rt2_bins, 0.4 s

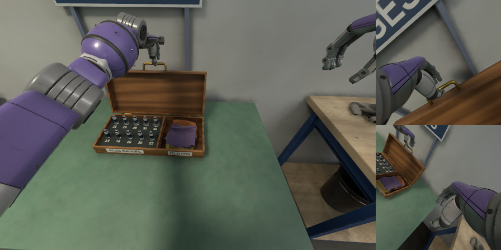R 449 -326 410, 0 1 -100, 95 32 1, 46, tips 15 16 124, 21 78 125, 4 78 125, -12 77 122. L 767 176 290, 30 -1 -96, -96 0 -30, 23, tips 15 -28 124, 21 -65 125, 4 -65 125, -13 -66 122. Base. Head 3 46. Camera 104 4 570, 70 3 -72, 5 -100 0

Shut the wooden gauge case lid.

0 128 128 128 128 128 128 130 128 128 128 128 128 128 128 128 128 128 128 128 130 128 120 130 128 128 195 128 128 128 128 128 128 128 128 128 128 128 128 128 128 128 128 128
